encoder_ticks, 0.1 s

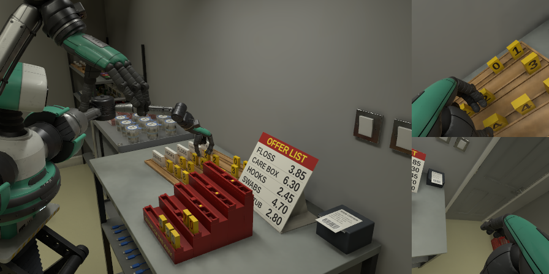R joints 137 45 -66 82 -93 115 -143, 455 -235 499, 0 0 -100, 100 0 0, 96, tips 15 -12 123, 21 106 124, 4 106 125, -13 107 122, -28 104 102. L joints 125 85 -116 96 61 -67 57, 523 536 93, -1 0 -100, -76 -65 0, 32, tips 15 -23 124, 24 -71 126, 6 -70 125, -10 -40 66, -21 -39 59. Torso joints 216. Base. Camera 698 -833 660, -11 93 -34, 99 11 -1
3609,2554,1296,2982,990,3352,420,96,15,-12,123,21,106,124,4,106,125,-13,107,122,-28,104,102,3467,3018,725,3144,2745,1283,2702,32,15,-23,124,24,-71,126,6,-70,125,-10,-40,66,-21,-39,59,216,0,0,2048

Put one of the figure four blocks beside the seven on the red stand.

3609,2554,1296,2981,990,3352,420,96,15,-12,123,21,106,124,4,106,125,-13,107,122,-28,104,102,3461,3017,724,3135,2743,1293,2701,32,15,-23,124,24,-71,126,6,-70,125,-10,-40,66,-21,-39,59,216,0,0,2048
